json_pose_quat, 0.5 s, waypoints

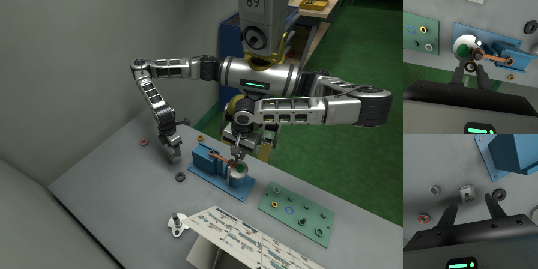R 371 -273 92, 0 2 -100, 49 87 2, 63. L 367 14 186, 0 0 -100, -20 -98 0, 28. Base. Camera 786 74 764, -60 -29 -75, -38 92 -5
{"right": {"position": [0.371, -0.273, 0.092], "rotation": [0.002, -0.254, -0.967, -0.009], "gripper": 0.063}, "left": {"position": [0.367, 0.014, 0.186], "rotation": [0.000, -0.995, 0.102, 0.003], "gripper": 0.028}, "base": [0.000, 0.000, 0.000]}

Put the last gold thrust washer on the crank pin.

{"right": {"position": [0.372, -0.285, 0.080], "rotation": [-0.001, -0.233, -0.973, -0.001]}, "left": {"position": [0.365, -0.002, 0.188], "rotation": [-0.002, -0.995, 0.102, 0.002], "gripper": 0.023}, "base": [-0.001, 0.000, 0.000]}
